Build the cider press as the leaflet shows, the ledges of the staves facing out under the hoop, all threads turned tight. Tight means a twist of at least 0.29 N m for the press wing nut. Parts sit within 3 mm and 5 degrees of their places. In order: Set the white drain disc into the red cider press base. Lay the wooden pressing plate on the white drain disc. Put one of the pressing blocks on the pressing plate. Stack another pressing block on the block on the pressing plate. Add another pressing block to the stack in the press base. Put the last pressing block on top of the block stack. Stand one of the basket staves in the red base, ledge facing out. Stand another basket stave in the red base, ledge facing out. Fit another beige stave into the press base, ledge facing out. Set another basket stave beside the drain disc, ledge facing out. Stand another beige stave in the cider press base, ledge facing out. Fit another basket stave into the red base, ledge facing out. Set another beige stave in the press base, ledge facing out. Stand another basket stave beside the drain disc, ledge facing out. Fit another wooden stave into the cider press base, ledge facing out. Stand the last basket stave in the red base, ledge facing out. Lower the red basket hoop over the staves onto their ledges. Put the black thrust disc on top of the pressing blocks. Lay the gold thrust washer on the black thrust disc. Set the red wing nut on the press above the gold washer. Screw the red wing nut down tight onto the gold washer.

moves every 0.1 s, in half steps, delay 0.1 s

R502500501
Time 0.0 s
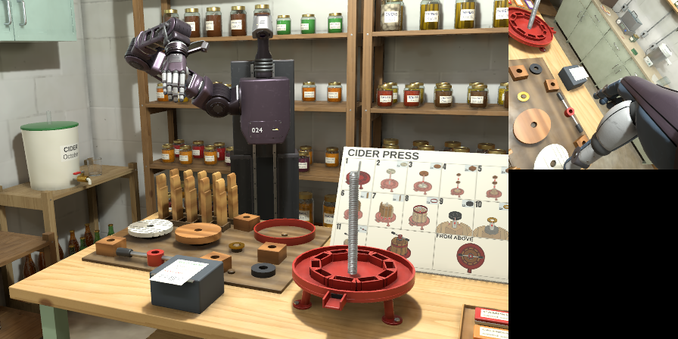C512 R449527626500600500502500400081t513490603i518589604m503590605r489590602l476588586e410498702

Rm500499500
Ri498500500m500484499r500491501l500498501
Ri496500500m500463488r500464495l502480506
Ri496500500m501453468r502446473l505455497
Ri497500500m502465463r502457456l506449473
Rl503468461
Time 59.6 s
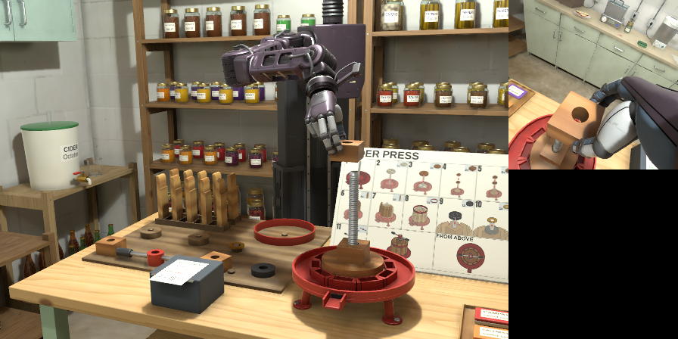C512 R542545521532594487461501408050t513509605i520571605m505571605r492534548l482534543e493507601

R506512494
hold
hold
hold
hold
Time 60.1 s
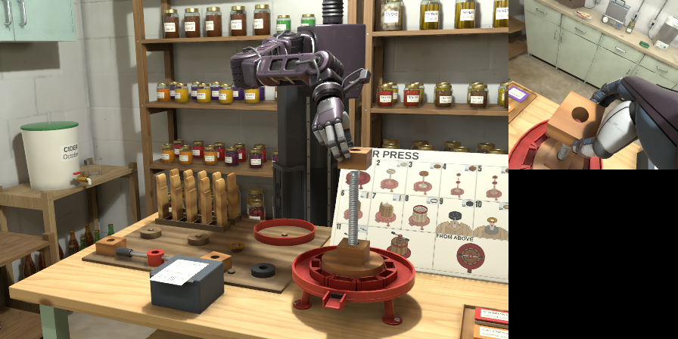C512 R544547518533593486460500408050t513509605i520571605m505571605r492534548l482534543e496509600

hold
R499498504
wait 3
R501510506
R499522504501500498500
R499530504
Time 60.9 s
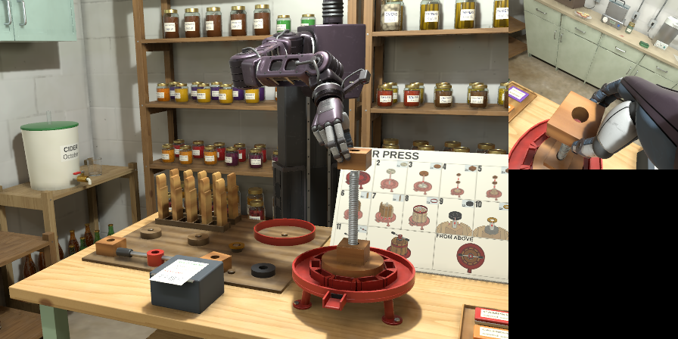C512 R544548519533593486460500408050t513509605i520571605m505571605r492534548l482534543e496509600

R501530503
R502536504
R502546504
R501564503
R501582503
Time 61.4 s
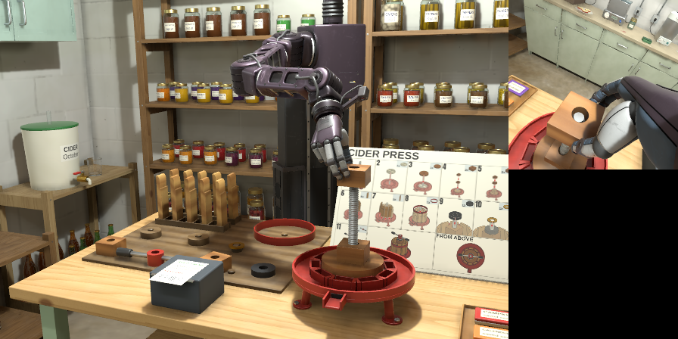C512 R544558519533593486460501408050t513509605i520571605m505571605r492534548l482534543e497514600

R501592503e521538501
R502592504e522536503
R502582504
R502570504
R501550503
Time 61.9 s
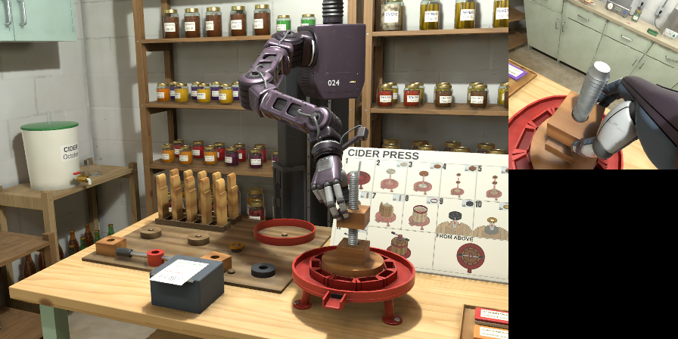C512 R544579519533593487460501408050t513509605i520571605m505571605r492534548l482534543e501523602

R499534504
R501514503t503539488i497479497m500479495r500501499l500501499
hold
hold
hold
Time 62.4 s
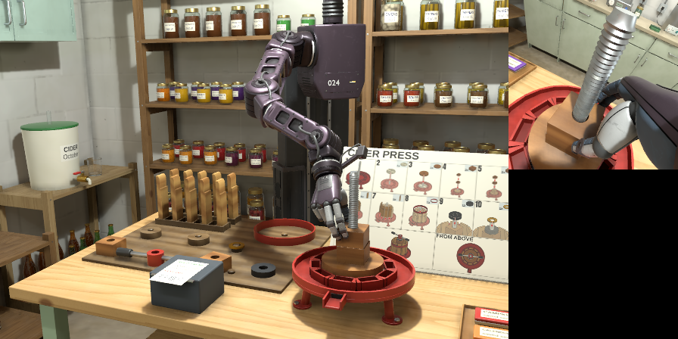C512 R544588519533593486460501408050t513509605i519571605m505571605r492535547l482534543e504527602

hold
hold
hold
R502496501
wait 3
Rt501521497i500489499m500489498
Rt501500500i500499500m500499500
Rt500498500i500502500m500502500
Rt500497500i499505500m500504500
Rt500489499i500511500m500511500r500500501l500500501
